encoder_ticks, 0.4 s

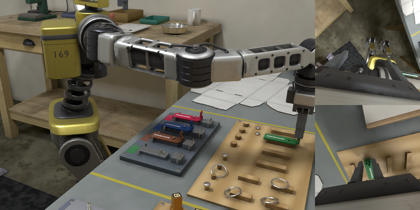R joints 85 56 -78 54 -97 95 -140, 517 -494 49, 0 0 -100, -68 -74 0, 26. L joints 14 129 44 128 -23 100 -124, 180 214 303, 0 0 -100, 0 -100 0, 110. Torso joints 425. Base. Camera -52 -1162 457, 24 89 -39, 96 -26 0
3017,2689,1157,2659,949,3125,450,26,2203,3521,2544,3502,1789,3180,639,110,425,0,0,2048

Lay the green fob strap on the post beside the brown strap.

3000,2689,1156,2660,951,3106,450,25,2203,3521,2544,3502,1789,3180,639,110,425,0,0,2048
